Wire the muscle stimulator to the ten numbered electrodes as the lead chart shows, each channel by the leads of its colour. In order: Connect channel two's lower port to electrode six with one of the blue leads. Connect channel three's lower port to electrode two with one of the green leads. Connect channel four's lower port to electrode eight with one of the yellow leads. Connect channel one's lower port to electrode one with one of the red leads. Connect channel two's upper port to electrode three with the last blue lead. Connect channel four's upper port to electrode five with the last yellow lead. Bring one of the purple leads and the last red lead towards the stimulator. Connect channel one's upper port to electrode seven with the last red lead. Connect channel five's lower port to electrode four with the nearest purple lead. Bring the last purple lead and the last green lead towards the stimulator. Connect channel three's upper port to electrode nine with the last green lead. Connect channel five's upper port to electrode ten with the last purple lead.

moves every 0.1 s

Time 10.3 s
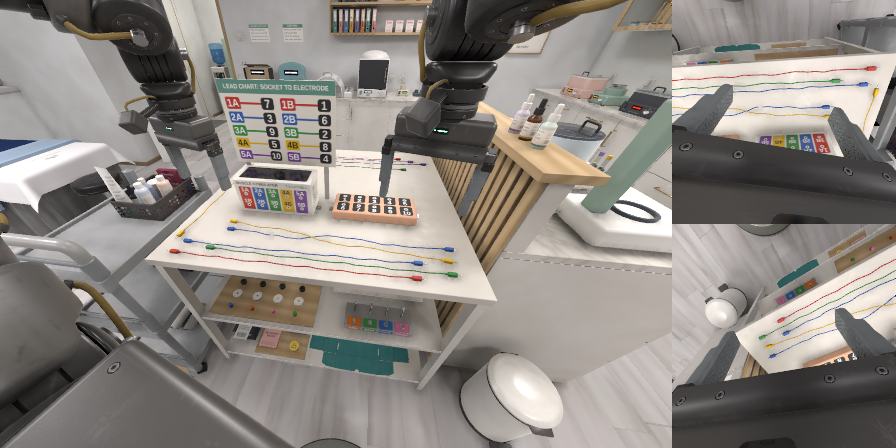C539 R534551322500600500409500542110e558474252 L431559354500600500409500542110e397485300 E525539

hold
R500498500 L500498500
R500493500e500493500 L500493500e500493500
R500486500e500485500 L500486500e500486500
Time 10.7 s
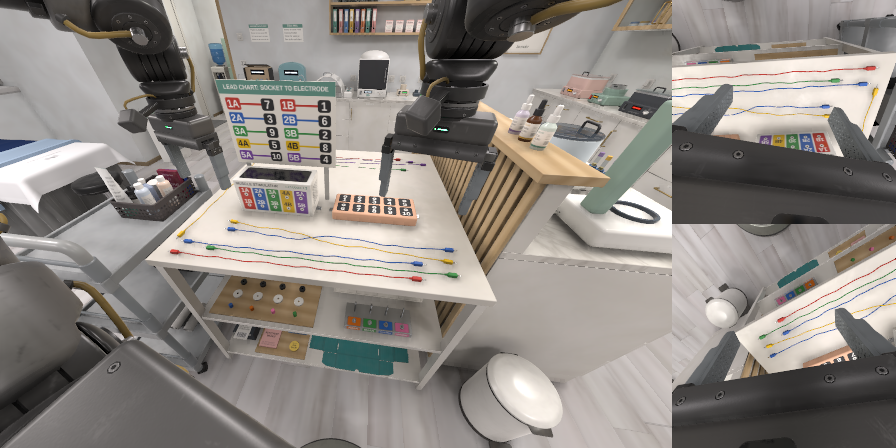C540 R534550322500600500409500542110e557475252 L431559354500600500409500542110e397486300 E525539

R500479499e500479500 L500479499e500479500
R501475499e500478499 L500474499e501477499
R501473500e499478498 L501473499e502476498
R500475500e499478499 L501476500e502477499
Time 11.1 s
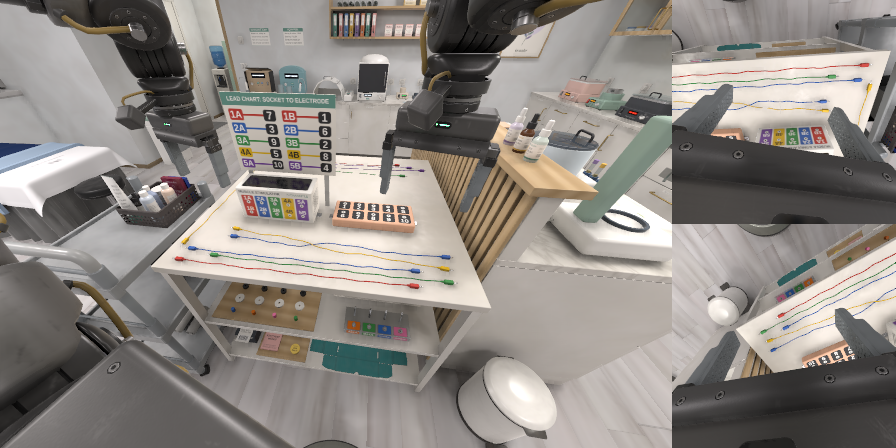C539 R534549322500600500409500542110e557475252 L431557354500600500409500542110e398485299 E525539

R500479499e500479500 L500479500e500479500
R500480500e500479500 L500479500e500479500
R500480500e500479500 L500479500e500479500
R500479500e500479500 L500479500e500479500
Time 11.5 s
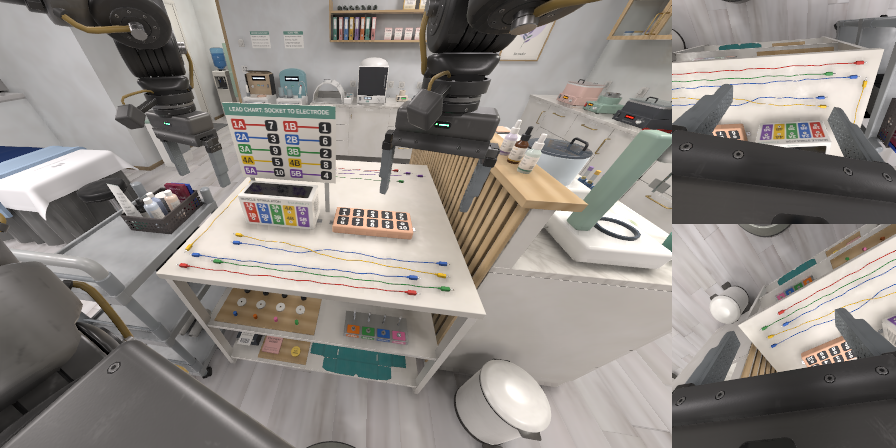C539 R534549322500600500409500542110e557475251 L431557354500600500409500542110e398485299 E525539

R501480499e501479500 L500480500e499480501
R501479499e501479500 L500480499e499480501
R500479500e500479500 L500479499e500479500
R500479500e500479500 L500479500e500479500
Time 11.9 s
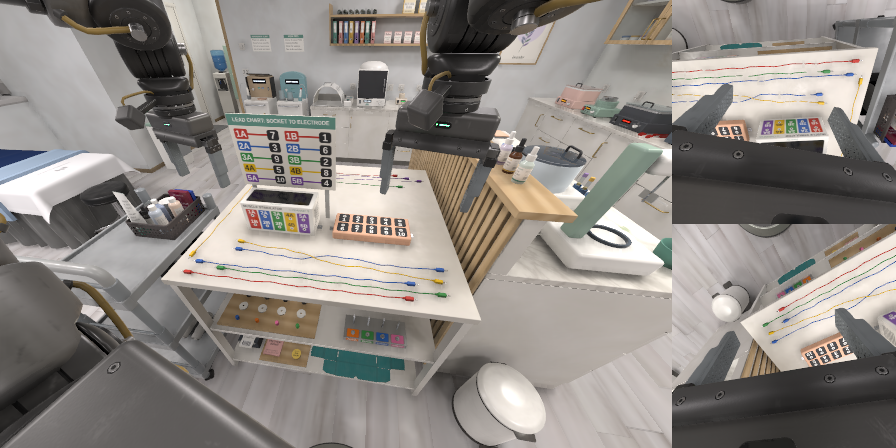C539 R534549322500600500409500542110e557475251 L430558354500600500409500542110e398485299 E525539

R500481500e500479501 L501481500e500479501
R500485500e502480502 L501486500e497482502
L500492500e498490502
R500498500
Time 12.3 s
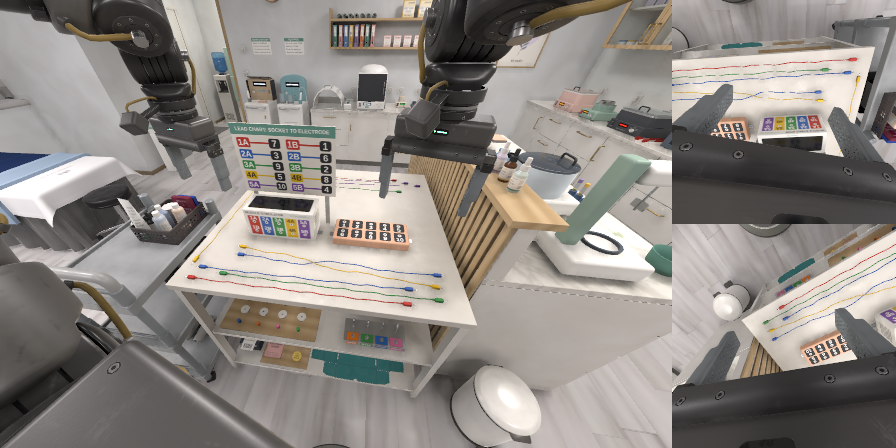C539 R534551322500600500409500542110e558475252 L431560354500600500409500542110e397485300 E525539

hold
hold
hold
hold
B500500503
